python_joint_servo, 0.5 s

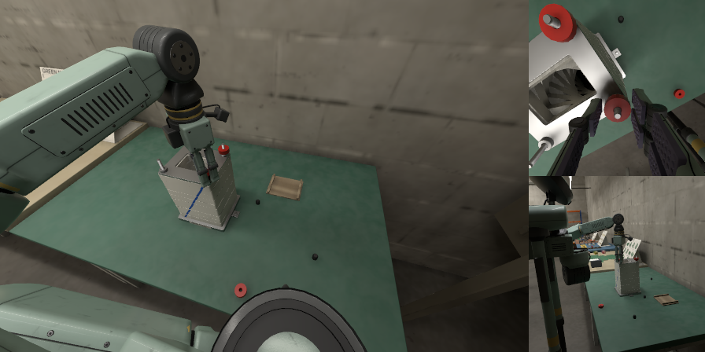R joints -106 111 65 114 60 102 16, 509 256 249, 0 0 -100, -54 -84 0, 37. Torso joints 600. Base. Camera 234 23 571, 67 20 -71, 28 -96 0
arm.servo_j([-1.842, 1.939, 1.134, 1.996, 1.044, 1.787, 0.282])
arm.gripper.move(0.037)
torso.move(0.600)
base.move(0.000, 0.000, 0.000)

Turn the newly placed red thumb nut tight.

arm.servo_j([-1.852, 1.947, 1.134, 2.003, 1.037, 1.774, -0.898])
